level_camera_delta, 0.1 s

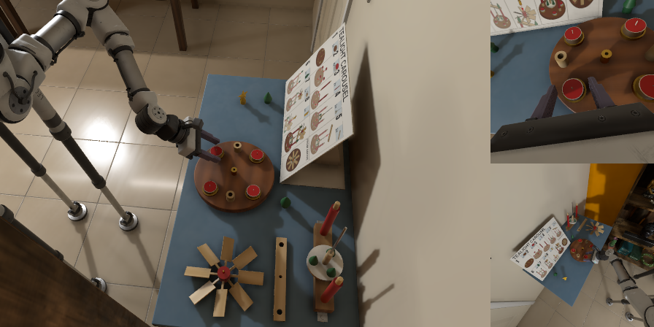R -90 895 626, 71 70 5, 7 0 -100, 58. Base. Camera 940, 0 84 54, 100 0 0

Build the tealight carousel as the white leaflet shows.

R492481499 B500500500
